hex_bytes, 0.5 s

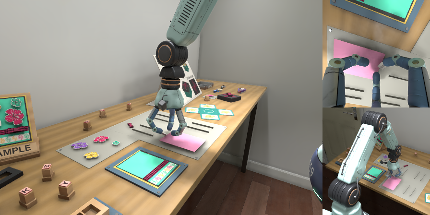R 27 278 594, -2 100 -5, -70 2 71, 35, tips 0 -26 132, 22 12 132, -22 13 133. Base. Camera 308, 1 31 95, 100 -2 0

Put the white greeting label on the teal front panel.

8EB7AB8107D077F374C028008008007FE80C801800800800800800800
